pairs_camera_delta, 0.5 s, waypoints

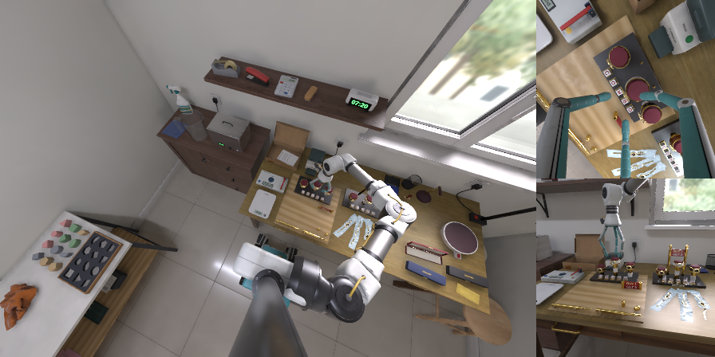R 334 52 1183, 0 42 91, 99 -12 5, 63, tips 0 -38 200, 33 19 199, -32 19 199. Base. Camera 1261, 0 -42 -91

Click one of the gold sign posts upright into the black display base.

position x=+0 y=+0 z=+0 grip=+112 thumb thumb_x=+0 thumb_y=-56 thumb_z=+0 index index_x=+51 index_y=+29 index_z=+0 middle middle_x=-51 middle_y=+29 middle_z=+0
